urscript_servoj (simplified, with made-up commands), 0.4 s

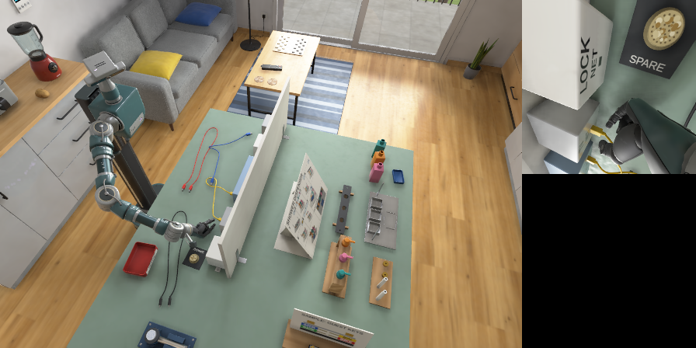R joints 66 57 -84 57 -45 54 -89, 657 -317 910, 46 88 -13, 3 -16 -99, 12, tips 15 28 124, 15 67 126, 7 43 70, -10 40 63, -22 40 57. Torso joints 720. Base. Camera 1115 -940 2289, -19 57 -80, 95 30 -1
servoj([1.1577, 1.0000, -1.4627, 1.0003, -0.7830, 0.9429, -1.5542])
rq_move(222)
set_thumb([0.015, 0.028, 0.124])
set_index([0.015, 0.067, 0.126])
set_middle([0.007, 0.043, 0.070])
set_ring([-0.010, 0.040, 0.063])
set_little([-0.022, 0.040, 0.057])
set_torso([0.720])
set_base([0.000, 0.000, 0.0000])

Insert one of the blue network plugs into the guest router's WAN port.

servoj([1.4194, 1.1969, -1.7903, 1.5277, -1.4019, 0.5957, -0.7077])
set_thumb([0.015, 0.027, 0.123])
set_index([0.015, 0.066, 0.126])
set_middle([0.006, 0.043, 0.073])
set_ring([-0.010, 0.040, 0.066])
set_little([-0.022, 0.040, 0.058])
